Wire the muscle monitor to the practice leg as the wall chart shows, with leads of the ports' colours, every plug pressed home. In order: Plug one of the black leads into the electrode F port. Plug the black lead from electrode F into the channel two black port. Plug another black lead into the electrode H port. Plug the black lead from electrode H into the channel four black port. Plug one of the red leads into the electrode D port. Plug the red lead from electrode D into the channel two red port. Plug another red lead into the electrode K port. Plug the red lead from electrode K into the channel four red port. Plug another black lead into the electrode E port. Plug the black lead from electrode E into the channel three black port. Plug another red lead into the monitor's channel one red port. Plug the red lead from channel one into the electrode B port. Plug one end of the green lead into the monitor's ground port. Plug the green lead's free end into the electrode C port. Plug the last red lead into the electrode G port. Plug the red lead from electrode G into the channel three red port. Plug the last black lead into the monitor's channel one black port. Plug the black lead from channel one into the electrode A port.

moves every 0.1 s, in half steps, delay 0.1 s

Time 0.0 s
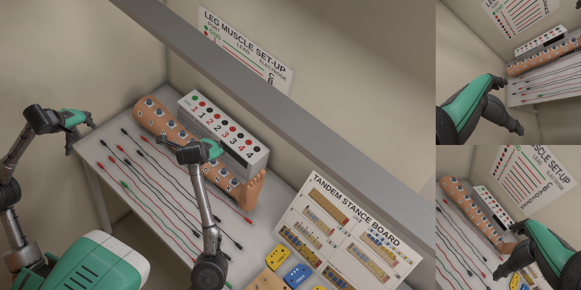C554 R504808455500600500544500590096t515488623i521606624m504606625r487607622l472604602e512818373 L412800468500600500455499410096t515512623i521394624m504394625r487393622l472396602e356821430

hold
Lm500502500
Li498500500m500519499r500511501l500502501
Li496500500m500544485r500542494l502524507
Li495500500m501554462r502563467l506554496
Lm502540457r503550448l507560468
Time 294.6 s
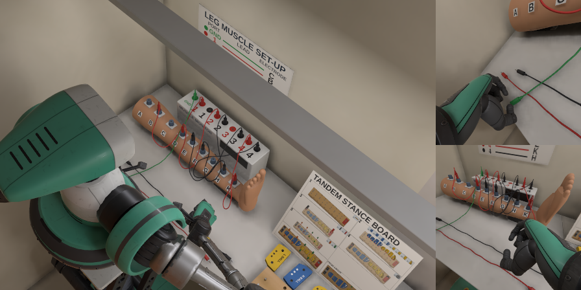C554 R498870444460587530560500580011t517528606i517566608m507543574r490540566l478539559e538793341 L426894490500600500539500408012t517472607i517434608m507456575r490460566l478461560e356828443

L498522496t500498500i500503500
L498514498t500496500i501505500
L500510500t500496500i501505500
Lt500497500i501505500
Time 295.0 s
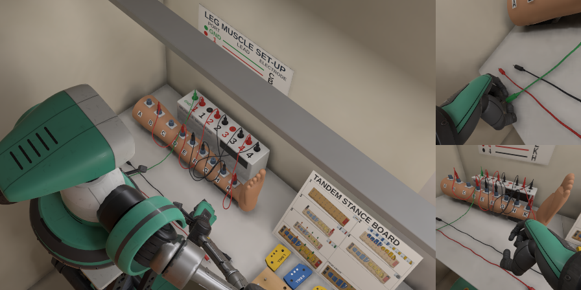C554 R498870444460587530560500580011t517528606i517566608m507543574r490540566l478539559e538793341 L426899489500600500541500409009t518470607i518437608m507456575r490460566l478461560e357829442

Lt500498500i500505500
Lt500498500i500505500
Lt500497500i500503500
Lt500500499i500501499m500500499
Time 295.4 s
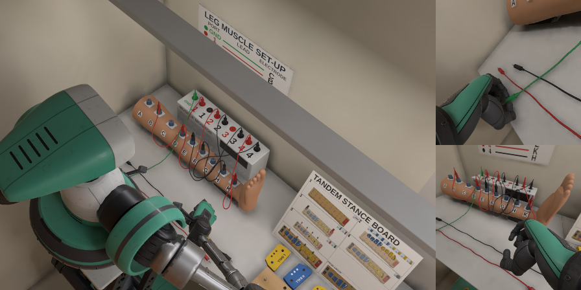C554 R498870444460587530560500580011t517528606i517566608m507543574r490540566l478539559e538793341 L426900489500600500541500409003t517467607i518442608m507456575r490460566l478461560e357829442

Lt501498497i501503497m500500497r500500498l501500498
L500496500t501496496i501506496r500500497
L500490500m500500497r500500497l501500497
L502480502t500495498m500500497r500500497
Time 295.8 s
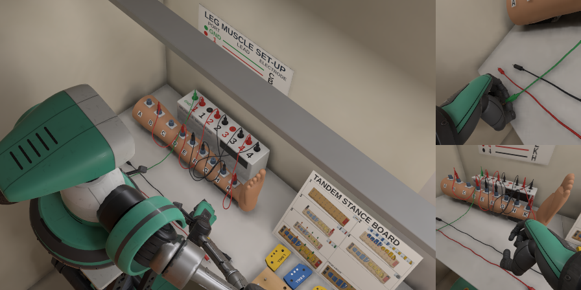C554 R498870444460587530560500580011t517528606i517566608m507543574r490540566l478539559e538793341 L426900489500600500541500409001t518466605i519443607m507456572r490460564l479461558e357829442

L506470505t500495499i501506498m500500497r500500497l501500497
L519450510498502498500m500500497r500500497e503504512
L532432517498506496500t500495498m500500497r500500497l500500498e508508521
L549420529497512494500t500494497i501507497m500500497r500499497l500500498e517514530
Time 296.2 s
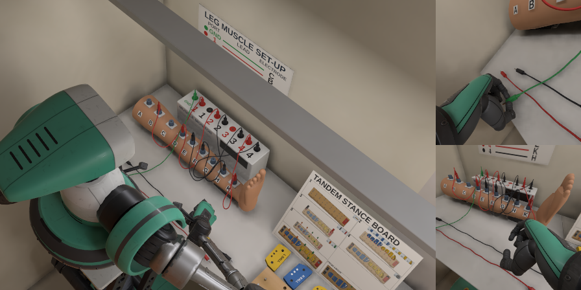C554 R498870444460587530560500580011t517528606i517566608m507543574r490540566l478539559e538793341 L427893490501600500540500408000t518466606i519444608m507456569r490460561l479461555e357829442

L563420536495518491500
L570424543495526487500m500500497r500499498l500499498
L570432541494530483500
L563440538494534481500
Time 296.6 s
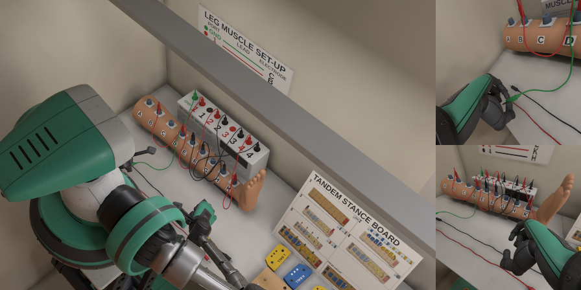C554 R498870444460587530560500580011t517528606i517566608m507543574r490540566l478539559e538793341 L439878497506600497529495404000t518466606i519444608m507456565r490459558l479461552e361832449

L557448536494534479500m500499499r499499499l500499499
L553454533494534479500e504498547
R502500502 L551458529492534479500
R507498511502500500500 L545464529492534481500r500498499l500499500
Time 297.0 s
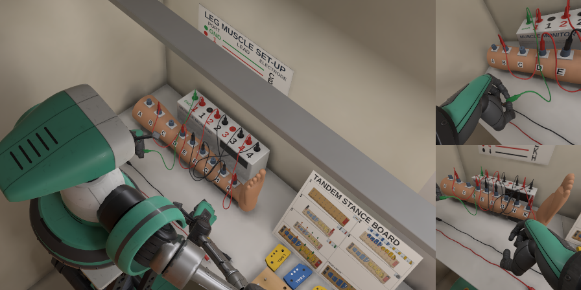C554 R498870444460587530560500580011t517528606i517566608m507543574r490540566l478539559e538793341 L452867504518598489504488401001t518466606i519444608m507455563r490458556l478459551e364833458

R514494525506500499500 L544468526492534479500
R521484548510502499500 L542470526494534479500
R527476569514502499500 L540472524494534479500
R522464585516502498500 L538474524494534481500
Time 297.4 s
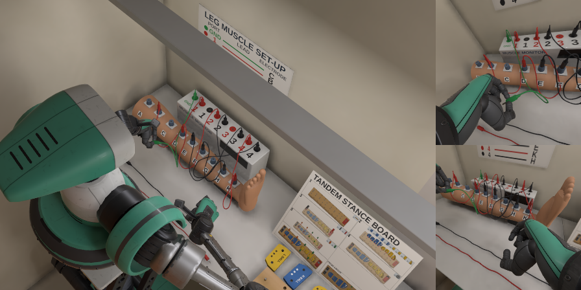C554 R501869449461586533561497579011t517528606i517566608m507543574r490540566l478539559e539794343 L462860509527594478478484404001t518466606i518444608m507455563r490457556l478458551e366832466

R513458590516502498500e511518555 L536476524492534481500
R501452591518504498500e510520559 L534476523492534479500
R493448592518504498500 L534478521492534479500
R485446591518504498500 L532482519494534479500
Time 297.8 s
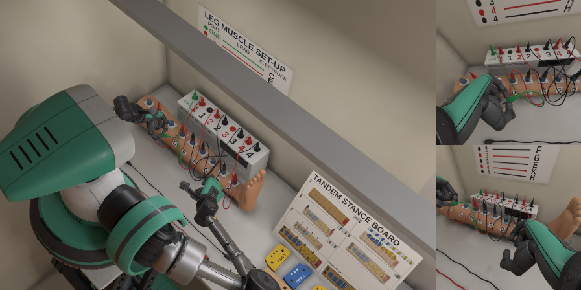C554 R504860467462582543562487578011t517528606i517566608m507543574r490540566l478539559e541798354 L470854513532588466454484413001t518465606i518444608m507455563r490457556l478458551e367830474

R481446589518504498500 L534480519494534479500
R476448586518504498500 L532482519492534481500
R471450588518502498500e489526571 L534484517492534481500
R469452589520502498500e485526575 L532486517492534481500
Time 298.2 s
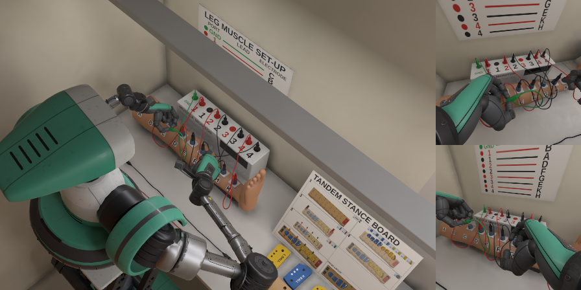C554 R500849486464576554563477574011t517528606i517566608m507543574r490540566l478539559e540804367 L477850516534582454432488428001t518465606i518444608m507455563r490457556l478458551e371829482

R467456589518504498500e477528576 L533486515492534479500
R464468585518504498500e469534573 L531490513494532481500
R464478579516504498500e465532569 L531492509494530483500
R472494558512502499500e469526551 L524496504495522487500t501495498i502507495
